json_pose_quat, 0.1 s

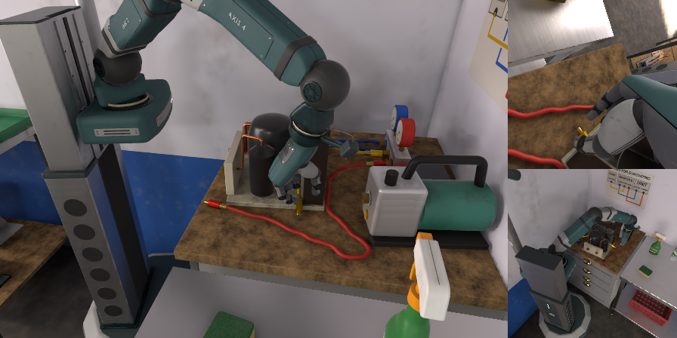R 498 -358 320, 41 27 -87, -90 -5 -44, 17, tips 15 24 124, 15 69 125, 6 44 74. Base. Camera 402 -918 735, 0 85 -53, 100 -1 -2
{"arm": {"position": [0.498, -0.358, 0.320], "rotation": [0.244, -0.720, 0.646, -0.065], "gripper": 0.017, "thumb": [0.015, 0.024, 0.124], "index": [0.015, 0.069, 0.125], "middle": [0.006, 0.044, 0.074]}, "base": [0.000, 0.000, 0.000]}

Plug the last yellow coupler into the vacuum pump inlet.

{"arm": {"position": [0.493, -0.352, 0.317], "rotation": [0.217, -0.680, 0.700, -0.031], "index": [0.015, 0.070, 0.126]}}
